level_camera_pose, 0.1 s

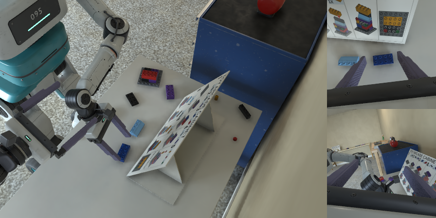R -216 697 498, 59 7 80, 73 37 -57, 128. L -113 1006 541, 46 88 -14, -31 1 -95, 88. Base. Camera 1824, 3 82 57, 100 -4 0
R446674375559507580573537443128 L472752385546588486469501405088 B500500500

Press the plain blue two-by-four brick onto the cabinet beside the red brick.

L472754385546588485468500405088
